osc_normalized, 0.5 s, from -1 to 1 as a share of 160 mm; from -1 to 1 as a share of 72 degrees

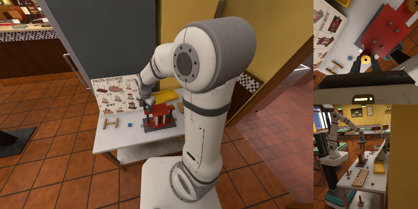R 432 193 194, 0 0 -100, -60 -80 0, 29. Base. Camera 2 147 721, 66 -3 -75, -4 -100 0

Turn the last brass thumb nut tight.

[-0.004, 0.000, -0.001, -0.001, 0.001, -0.797, 0.62, 0.000, 0.000, 0.000]
